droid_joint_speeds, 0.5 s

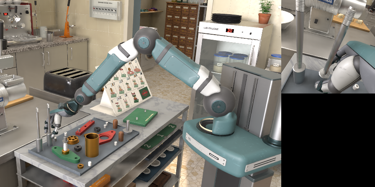R joints 45 49 91 -5 38, 566 -460 70, 41 11 -91, 27 -96 0, 26, tips 15 18 125, 15 75 126, 6 43 74. Torso joints 708. Base. Camera 809 715 670, -48 -82 -33, -87 49 6

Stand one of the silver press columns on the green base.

[0.00, 0.02, 0.00, -0.01, 0.00, 0.82, 0.001, 0.013, 0.000, 0.000, -0.009, 0.000, 0.000, 0.000, 0.000, 0.000, 0.000, 0.000, 0.000]
